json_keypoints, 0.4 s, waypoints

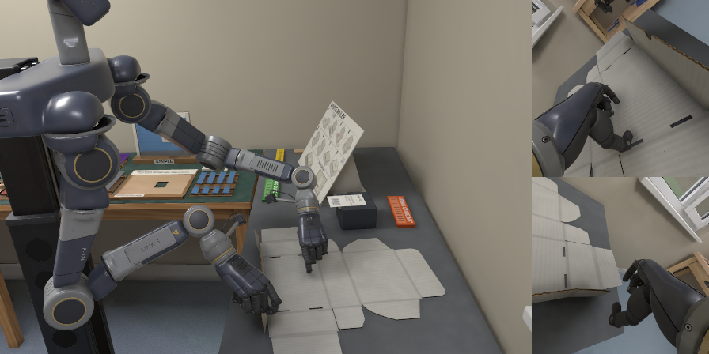R 369 -225 77, 6 -5 -100, 77 -64 8, 30, tips 16 16 107, 16 78 108, 6 44 74, -10 40 66, -21 39 60. L 523 34 11, 1 -1 -100, 3 100 -1, 41, tips 16 -7 117, 15 -84 118, 6 -43 74, -10 -40 66, -21 -39 60. Base. Camera 353 -1031 749, 6 91 -40, 100 -9 -5
{"right": {"points": [361.8, -219.2, 196.8, 350.5, -209.2, 75.1, 388.5, -240.9, 79.1], "thumb": [16.0, 16.2, 107.1], "index": [15.8, 78.0, 108.0], "middle": [6.3, 43.6, 74.4], "ring": [-9.6, 40.4, 66.2], "little": [-21.2, 39.1, 60.0]}, "left": {"points": [521.2, 34.5, 130.7, 523.7, 64.4, 10.5, 522.1, 3.1, 10.9], "thumb": [15.5, -7.2, 116.8], "index": [15.0, -83.6, 118.4], "middle": [6.2, -43.5, 74.4], "ring": [-9.8, -40.0, 66.0], "little": [-21.5, -39.4, 59.6]}, "base": [0.0, 0.0, 0.000]}

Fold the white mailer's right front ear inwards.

{"right": {"points": [370.6, -218.7, 170.3, 358.9, -208.6, 48.7, 397.5, -240.4, 52.7], "thumb": [15.9, 15.5, 106.9], "index": [15.6, 78.1, 108.0], "middle": [6.3, 43.6, 73.7], "ring": [-9.7, 40.5, 65.5], "little": [-20.6, 39.1, 60.1]}, "left": {"points": [520.7, 37.8, 109.6, 521.5, 66.2, -10.9, 519.6, 5.5, -9.9], "thumb": [12.5, -10.4, 118.8], "index": [14.1, -87.9, 119.3], "middle": [6.3, -43.5, 74.5], "ring": [-9.9, -40.0, 66.0], "little": [-21.6, -39.0, 59.6]}, "base": [0.0, 0.1, 0.001]}
